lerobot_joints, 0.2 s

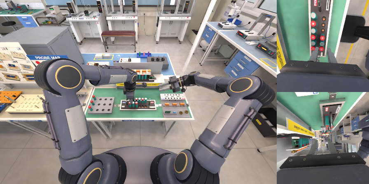R joints 26 44 15 80 35 73 -119, 534 -161 165, 0 91 -42, -100 0 0, 32. L joints -23 39 2 94 -23 57 129, 464 47 117, 0 0 -100, -100 0 0, 30. Torso joints 537. Base. Head 0 50. Camera 50 -2 696, 64 0 -77, 0 -100 0
{"right_j1.pos": 26.2, "right_j2.pos": 44.0, "right_j3.pos": 15.0, "right_j4.pos": 79.9, "right_j5.pos": 34.7, "right_j6.pos": 73.1, "right_j7.pos": -119.1, "right_grip.pos": 29, "left_j1.pos": -22.8, "left_j2.pos": 39.4, "left_j3.pos": 1.8, "left_j4.pos": 94.5, "left_j5.pos": -23.3, "left_j6.pos": 56.7, "left_j7.pos": 128.7, "left_grip.pos": 27, "t1.pos": 536.8, "forward.pos": 0.0, "left.pos": 0.0, "turn_left.pos": 0.0, "pan.pos": 0.0, "tilt.pos": 49.9}

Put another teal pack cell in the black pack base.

{"right_j1.pos": 26.2, "right_j2.pos": 44.0, "right_j3.pos": 15.0, "right_j4.pos": 79.9, "right_j5.pos": 34.7, "right_j6.pos": 73.1, "right_j7.pos": -119.0, "right_grip.pos": 29, "left_j1.pos": -17.6, "left_j2.pos": 33.9, "left_j3.pos": 0.3, "left_j4.pos": 99.6, "left_j5.pos": -23.5, "left_j6.pos": 55.4, "left_j7.pos": 122.8, "left_grip.pos": 28, "t1.pos": 536.7, "forward.pos": 0.1, "left.pos": -0.2, "turn_left.pos": 0.0, "pan.pos": -0.1, "tilt.pos": 49.9}
